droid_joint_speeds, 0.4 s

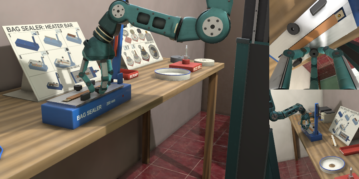R joints 41 1 104 7 -65 169, 370 -236 84, 0 -1 -100, -86 51 0, 25, tips 0 -22 153, 18 10 153, -16 9 152. Torso joints 807. Base. Camera 676 640 326, -42 -87 -26, -90 44 0

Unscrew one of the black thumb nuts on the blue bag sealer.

[0.31, 0.20, -0.23, 1.10, -0.71, -1.91, 0.95, 0.000, 0.013, -0.004, -0.009, -0.004, -0.007, 0.011, -0.006, -0.005, 0.000, 0.000, 0.000, 0.000]
